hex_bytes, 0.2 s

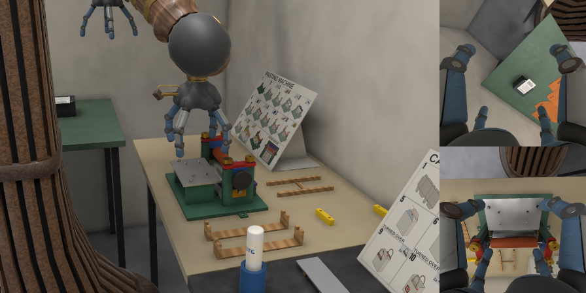R -55 435 1192, 0 100 0, 47 0 88, 157, tips 0 -88 179, 87 -1 179, 0 88 179, -87 0 178. L -468 222 1949, 0 100 0, 31 0 -95, 195, tips 0 110 179, 110 0 179, 0 -110 179, -110 0 179. Base. Camera 605, 1 35 94, 100 -2 0

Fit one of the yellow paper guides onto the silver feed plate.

73882973D7F67FE8C94CE80084780478C8098047FC79D80486A800804800800800800800800000800800800800800800800800800800800800800800800
